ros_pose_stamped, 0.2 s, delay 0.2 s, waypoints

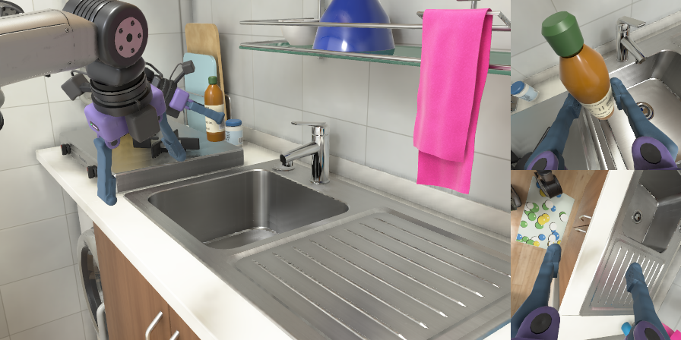R 465 90 226, -6 42 -91, 59 75 31, 100. L 399 672 181, 74 47 -48, 54 -84 0, 42. Camera 744 -507 435, -19 93 -31, 98 19 -3
right_pose: {position: {x: 0.4653, y: 0.0903, z: 0.2256}, orientation: {x: -0.295, y: -0.931, z: -0.195, w: 0.096}}
right_gripper: {position: 0.1000}
left_pose: {position: {x: 0.3988, y: 0.6719, z: 0.1807}, orientation: {x: -0.827, y: -0.240, z: -0.489, w: 0.143}}
left_gripper: {position: 0.0425}

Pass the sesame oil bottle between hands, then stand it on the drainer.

right_pose: {position: {x: 0.4774, y: 0.0908, z: 0.2136}, orientation: {x: -0.403, y: -0.865, z: -0.266, w: 0.134}}
left_pose: {position: {x: 0.4082, y: 0.5719, z: 0.1907}, orientation: {x: -0.848, y: -0.149, z: -0.500, w: 0.089}}
left_gripper: {position: 0.0381}
